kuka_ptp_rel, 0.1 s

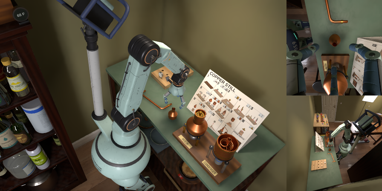R joints -3 7 131 0 39 34, 342 19 1027, -1 0 -100, 86 -50 -1, 89, tips 0 -52 147, 45 26 147, -46 26 147. Torso joints 318. Base. Camera -357 -644 2157, 38 54 -75, 82 -57 0

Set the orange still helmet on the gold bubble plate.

PTP_REL {A1 -0.10, A2 1.83, A3 0.62, A4 -0.02, A5 -2.45, A6 0.12}
GRIP(88.8)
